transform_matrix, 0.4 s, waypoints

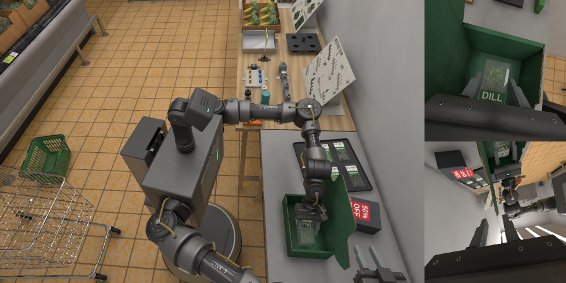R 648 -153 1174, -21 92 -34, -98 -22 0, 32. L 541 -39 912, 12 -52 -85, -98 -22 0, 55. Base. Camera 319 -451 1961, -22 57 -79, 96 29 -5
right matrix: 0.077 -0.976 -0.205 0.648 -0.336 -0.219 0.916 -0.153 -0.939 -0.001 -0.344 1.174; gripper: 0.032
left matrix: 0.184 -0.976 0.115 0.541 -0.829 -0.217 -0.515 -0.039 0.528 -0.001 -0.849 0.912; gripper: 0.055
base: 0.000 0.000 0.000

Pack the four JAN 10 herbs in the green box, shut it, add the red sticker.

right matrix: 0.077 -0.976 -0.206 0.647 -0.335 -0.219 0.916 -0.154 -0.939 -0.002 -0.344 1.175
left matrix: 0.184 -0.976 0.118 0.540 -0.828 -0.219 -0.516 -0.039 0.529 -0.003 -0.849 0.886; gripper: 0.070
